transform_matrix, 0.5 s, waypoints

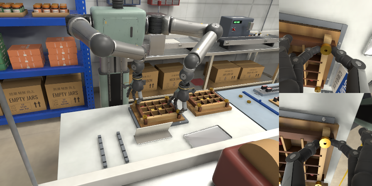R 259 72 73, 1 0 -100, -98 -21 -1, 22, tips 0 -21 145, 23 78 145, 0 18 146, -23 85 143. L 422 284 73, -3 -3 -100, 100 8 -3, 22, tips 0 21 144, 23 -78 145, 0 -18 146, -23 -79 145. Base. Camera 1214 -246 713, -82 29 -50, 31 95 4
right matrix: 0.211 -0.977 0.015 0.259 -0.977 -0.211 0.000 0.072 0.003 -0.014 -1.000 0.073; gripper: 0.022; thumb: 0.000 -0.021 0.145; index: 0.023 0.078 0.145; middle: 0.000 0.018 0.146; ring: -0.023 0.085 0.143
left matrix: -0.084 0.996 -0.029 0.422 0.996 0.084 -0.026 0.284 -0.024 -0.031 -0.999 0.073; gripper: 0.022; thumb: 0.000 0.021 0.144; index: 0.023 -0.078 0.145; middle: 0.000 -0.018 0.146; ring: -0.023 -0.079 0.145
base: 0.000 0.000 0.000

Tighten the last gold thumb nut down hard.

right matrix: -0.806 -0.591 0.009 0.260 -0.591 0.806 -0.006 0.072 -0.003 -0.010 -1.000 0.074; gripper: 0.007; thumb: 0.000 -0.014 0.142; middle: 0.000 0.007 0.143; ring: -0.023 0.090 0.140
left matrix: 0.874 0.485 -0.033 0.423 0.485 -0.874 -0.004 0.283 -0.031 -0.013 -0.999 0.074; gripper: 0.008; thumb: 0.000 0.014 0.142; middle: 0.000 -0.007 0.142; ring: -0.023 -0.078 0.145
base: -0.001 0.001 0.000
